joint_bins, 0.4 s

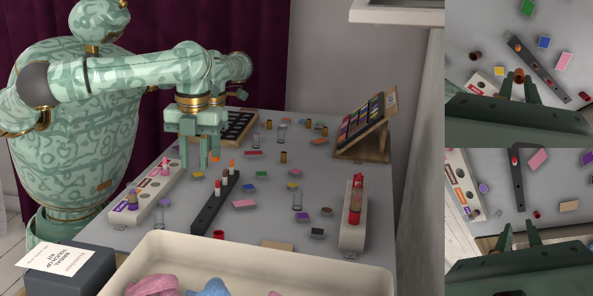R joints 139 23 -107 70 -102 116 -106, 634 -158 167, 0 0 -100, 93 37 0, 29. L joints 119 17 -81 92 143 -128 -8, 545 42 104, 2 2 -100, 77 -64 0, 23. Torso joints 129. Base. Camera 1199 -889 590, -52 76 -39, 83 56 0

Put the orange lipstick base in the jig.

126 127 127 125 128 127 125 68 137 79 122 110 126 143 152 41 129 128 128 128
